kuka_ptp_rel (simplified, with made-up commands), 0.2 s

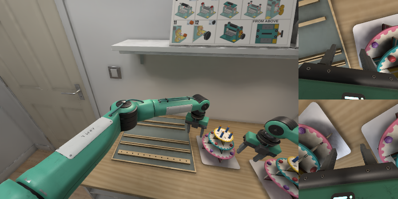R joints 86 73 -97 107 89 -75 -123, 529 -414 79, 4 11 -99, -39 -91 -12, 60. L joints 84 -10 -92 54 90 -82 40, 630 -184 79, -5 -9 -99, -39 -91 11, 60. Torso joints 664. Base. Camera 143 10 615, 82 13 -55, 15 -99 0

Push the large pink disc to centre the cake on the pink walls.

R: PTP_REL {A1 -1.38, A2 -0.27, A3 -0.40, A4 -0.24, A5 -0.92, A6 1.54, A7 0.12}
L: PTP_REL {A1 -1.16, A2 -0.23, A3 -0.41, A4 -0.40, A5 -0.78, A6 0.85, A7 -0.12}
